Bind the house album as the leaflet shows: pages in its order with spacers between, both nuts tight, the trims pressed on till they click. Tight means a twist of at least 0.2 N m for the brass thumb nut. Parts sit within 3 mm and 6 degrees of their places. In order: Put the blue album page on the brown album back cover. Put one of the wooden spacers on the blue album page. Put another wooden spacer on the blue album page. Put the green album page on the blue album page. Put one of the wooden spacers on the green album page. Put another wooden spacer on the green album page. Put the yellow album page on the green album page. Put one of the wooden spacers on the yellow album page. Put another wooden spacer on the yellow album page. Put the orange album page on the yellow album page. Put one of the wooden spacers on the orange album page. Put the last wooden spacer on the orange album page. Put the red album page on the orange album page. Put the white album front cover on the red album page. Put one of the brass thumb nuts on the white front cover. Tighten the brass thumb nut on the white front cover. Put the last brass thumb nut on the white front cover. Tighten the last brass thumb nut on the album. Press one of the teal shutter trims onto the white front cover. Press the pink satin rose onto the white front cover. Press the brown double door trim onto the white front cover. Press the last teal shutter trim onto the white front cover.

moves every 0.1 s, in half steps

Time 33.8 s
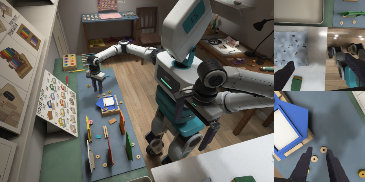C541 R433711488501600500410501545036e480645546 L551630341500600500455500589128e623582344

R490542522501508502500
R498526510
R497512503
hold
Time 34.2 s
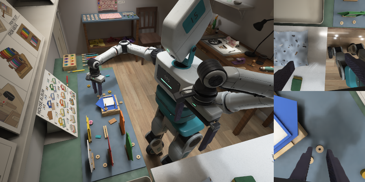C541 R431718491500600500412500548036e481646547 L551630341500600500455500589128e624582344

hold
hold
hold
R499506498
R499512498
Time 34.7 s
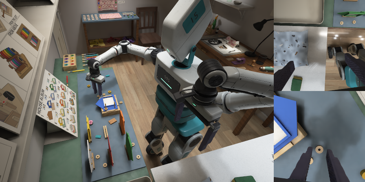C541 R431719490500600500412500548036e481646547 L551630341500600500455500589128e623582344

R500524500
R500530500
R500526500
R499518498
